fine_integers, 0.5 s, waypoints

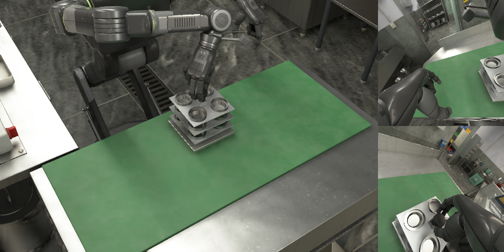R 489 15 175, 1 0 -100, 45 -89 0, 32, tips 12 22 124, 24 69 125, 6 69 125, -9 41 58, -22 40 52. L 400 246 223, 7 -19 -98, -94 -34 0, 44, tips 15 -6 124, 15 -87 125, 6 -43 74, -10 -40 66, -21 -38 59. Base. Camera 1326 -574 1079, -58 38 -72, 54 84 1
48945,1472,17524,30548,7289,131,3155,1236,2242,12423,2411,6884,12516,622,6911,12516,-930,4061,5764,-2165,4009,5221,39965,24603,22277,24624,-17332,2579,4410,1469,-601,12413,1488,-8688,12533,643,-4333,7389,-1005,-3976,6578,-2132,-3850,5917,0,0,0

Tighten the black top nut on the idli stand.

48848,1366,17555,22057,22387,29,3886,1404,1956,12421,2417,7327,12512,623,7261,12516,-913,4049,5969,-2069,3990,5438,39917,24538,22283,24623,-17335,2578,4374,1466,-611,12414,1487,-8669,12532,645,-4350,7359,-1004,-3972,6536,-2087,-3856,5864,-4,11,2
